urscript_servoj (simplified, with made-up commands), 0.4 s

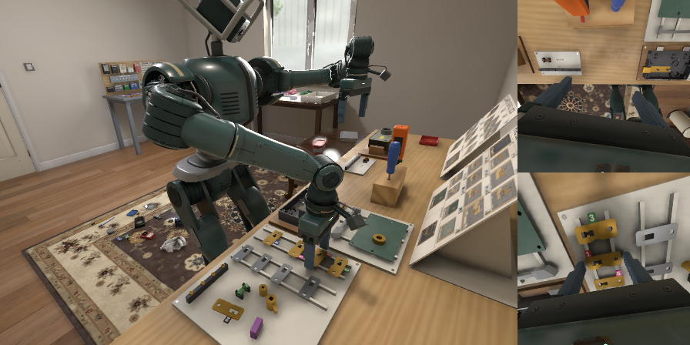R joints 94 35 -118 88 -85 65 -130, 500 -194 20, 0 0 -100, 1 -100 0, 69. L joints 89 55 -68 113 -81 110 -132, 401 237 246, -1 0 -100, -22 -98 0, 110. Torso joints 379. Base. Camera 699 -649 454, -57 71 -42, 79 61 -3
right: servoj([1.6385, 0.6129, -2.0534, 1.5299, -1.4851, 1.1329, -2.2667])
right: rq_move(96)
left: servoj([1.5598, 0.9532, -1.1950, 1.9779, -1.4189, 1.9157, -2.3109])
left: rq_move(0)
set_torso([0.379])
set_base([0.000, 0.000, 0.0000])

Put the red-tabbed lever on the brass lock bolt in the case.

right: servoj([1.6370, 0.6128, -2.0533, 1.5288, -1.4864, 1.1316, -2.2668])
right: rq_move(188)
